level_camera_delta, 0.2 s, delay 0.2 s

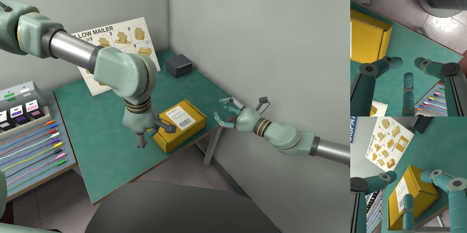R 184 483 448, -61 24 75, 15 97 -19, 45, tips 0 -30 146, 26 15 146, -27 15 147. L -93 433 286, -5 100 7, 0 7 -100, 23, tips 0 19 147, 17 -10 147, -17 -10 147. Base. Head 7 50. Camera 1423, 0 77 64, 100 0 0

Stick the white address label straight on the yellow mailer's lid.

R500500500500500500501t500500500i501500500m499500500 L492498492499501501499t500500500i500500500m500501500 B500500500
